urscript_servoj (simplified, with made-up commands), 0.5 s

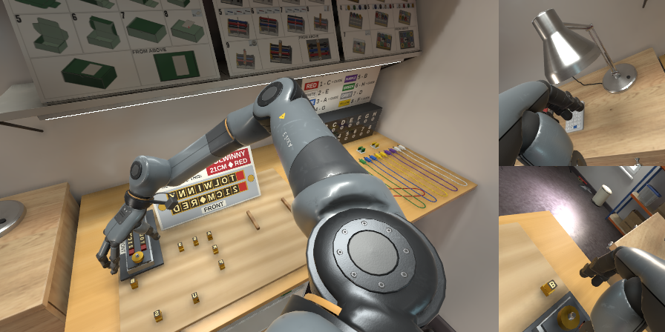R joints 86 65 -115 88 -25 39 89, 547 -140 957, 0 0 -100, 8 100 0, 96, tips 16 -13 121, 29 106 124, 6 106 124, -13 40 66. L joints 65 65 -25 116 69 -102 52, 569 209 1302, 0 0 -100, -100 0 0, 96, tips 17 13 122, 29 -106 123, 6 -107 125, -18 -107 121. Torso joints 724. Base. Head -51 38. Camera 105 -67 1492, 50 -62 -61, -78 -63 0
right: servoj([1.5084, 1.1330, -2.0130, 1.5274, -0.4308, 0.6884, 1.5600])
right: rq_move(0)
right: set_thumb([0.016, -0.013, 0.121])
right: set_index([0.029, 0.106, 0.124])
right: set_middle([0.006, 0.106, 0.124])
right: set_ring([-0.013, 0.040, 0.066])
left: servoj([1.1281, 1.1420, -0.4420, 2.0206, 1.2117, -1.7889, 0.9120])
left: rq_move(0)
left: set_thumb([0.017, 0.013, 0.122])
left: set_index([0.029, -0.106, 0.123])
left: set_middle([0.006, -0.107, 0.125])
left: set_ring([-0.018, -0.107, 0.121])
set_torso([0.724])
set_base([0.000, 0.000, 0.0000])
set_head([-0.8882, 0.6556])

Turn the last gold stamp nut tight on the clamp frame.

right: servoj([1.4870, 1.0935, -1.9917, 1.4606, -0.4288, 0.7874, 1.4601])
right: rq_move(117)
right: set_thumb([0.016, 0.017, 0.124])
right: set_index([0.027, 0.084, 0.125])
right: set_middle([0.006, 0.082, 0.124])
set_base([0.000, 0.000, 0.0004])
set_head([-0.8856, 0.6556])
